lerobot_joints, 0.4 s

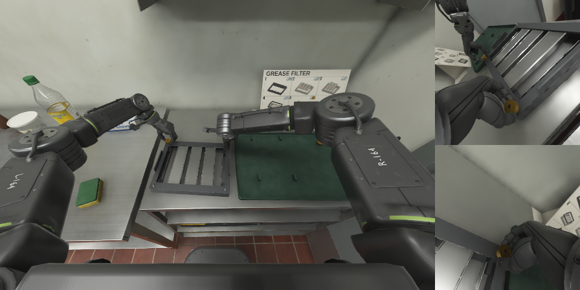R joints 91 16 -115 88 58 -69 103, 568 -43 53, -10 3 -99, 94 -33 -10, 20, tips 13 22 104, 20 55 105, 6 54 105, -9 36 47, -18 35 43. L joints 77 37 -91 56 118 -73 -87, 584 235 53, 2 10 -99, 12 99 10, 20, tips 10 -22 104, 19 -55 105, 5 -55 104, -8 -35 47, -19 -35 42. Torso joints 787. Base. Head 0 50. Camera 131 2 572, 63 0 -77, 0 -100 0
{"right_j1.pos": 91.1, "right_j2.pos": 16.3, "right_j3.pos": -115.1, "right_j4.pos": 87.9, "right_j5.pos": 58.5, "right_j6.pos": -69.2, "right_j7.pos": 103.4, "right_grip.pos": 25, "right_thumb_x.pos": 12.7, "right_thumb_y.pos": 22.1, "right_thumb_z.pos": 103.9, "right_index_x.pos": 20.1, "right_index_y.pos": 55.0, "right_index_z.pos": 105.2, "right_middle_x.pos": 5.6, "right_middle_y.pos": 54.4, "right_middle_z.pos": 104.7, "right_ring_x.pos": -8.7, "right_ring_y.pos": 35.6, "right_ring_z.pos": 46.7, "right_little_x.pos": -18.3, "right_little_y.pos": 34.9, "right_little_z.pos": 43.0, "left_j1.pos": 77.2, "left_j2.pos": 37.4, "left_j3.pos": -91.0, "left_j4.pos": 55.8, "left_j5.pos": 118.3, "left_j6.pos": -72.6, "left_j7.pos": -87.0, "left_grip.pos": 25, "left_thumb_x.pos": 10.3, "left_thumb_y.pos": -22.3, "left_thumb_z.pos": 104.2, "left_index_x.pos": 19.3, "left_index_y.pos": -55.1, "left_index_z.pos": 104.9, "left_middle_x.pos": 5.0, "left_middle_y.pos": -54.6, "left_middle_z.pos": 104.5, "left_ring_x.pos": -8.3, "left_ring_y.pos": -35.0, "left_ring_z.pos": 46.8, "left_little_x.pos": -18.5, "left_little_y.pos": -34.9, "left_little_z.pos": 42.4, "t1.pos": 786.6, "forward.pos": 0.0, "left.pos": 0.0, "turn_left.pos": 0.0, "pan.pos": 0.0, "tilt.pos": 50.4}

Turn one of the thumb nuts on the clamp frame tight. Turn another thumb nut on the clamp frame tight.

{"right_j1.pos": 91.3, "right_j2.pos": 16.5, "right_j3.pos": -115.0, "right_j4.pos": 88.2, "right_j5.pos": 58.5, "right_j6.pos": -69.2, "right_j7.pos": 103.3, "right_grip.pos": 28, "right_thumb_x.pos": 12.7, "right_thumb_y.pos": 21.1, "right_thumb_z.pos": 103.9, "right_index_x.pos": 20.1, "right_index_y.pos": 56.1, "right_index_z.pos": 105.2, "right_middle_x.pos": 5.5, "right_middle_y.pos": 56.4, "right_middle_z.pos": 105.1, "right_ring_x.pos": -8.6, "right_ring_y.pos": 34.6, "right_ring_z.pos": 46.8, "right_little_x.pos": -17.9, "right_little_y.pos": 34.9, "right_little_z.pos": 43.0, "left_j1.pos": 77.2, "left_j2.pos": 37.7, "left_j3.pos": -91.0, "left_j4.pos": 56.1, "left_j5.pos": 118.3, "left_j6.pos": -72.7, "left_j7.pos": -86.7, "left_grip.pos": 28, "left_thumb_x.pos": 10.3, "left_thumb_y.pos": -21.3, "left_thumb_z.pos": 104.1, "left_index_x.pos": 19.2, "left_index_y.pos": -56.8, "left_index_z.pos": 104.9, "left_middle_x.pos": 5.0, "left_middle_y.pos": -55.6, "left_middle_z.pos": 104.5, "left_ring_x.pos": -8.3, "left_ring_y.pos": -35.0, "left_ring_z.pos": 46.8, "left_little_x.pos": -18.2, "left_little_y.pos": -34.9, "left_little_z.pos": 42.3, "t1.pos": 786.5, "forward.pos": 0.1, "left.pos": -0.1, "turn_left.pos": 0.0, "pan.pos": 0.1, "tilt.pos": 50.4}
